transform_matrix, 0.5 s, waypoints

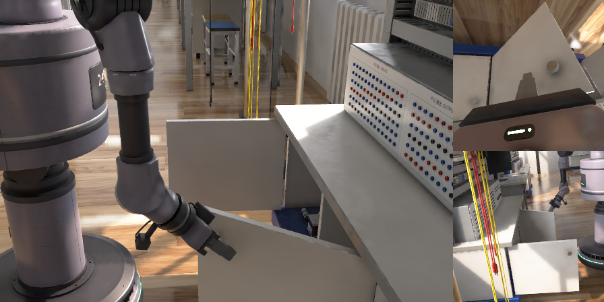R 419 -223 463, 62 28 -73, -41 91 0, 0. Camera 324 -1034 1046, 10 91 -40, 99 -11 1
matrix: -0.669 -0.409 0.621 0.419 -0.300 0.913 0.278 -0.223 -0.680 0.000 -0.733 0.463; gripper: 0.000

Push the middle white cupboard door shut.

matrix: -0.684 -0.363 0.633 0.438 -0.266 0.932 0.247 -0.193 -0.680 0.000 -0.734 0.463; gripper: 0.001
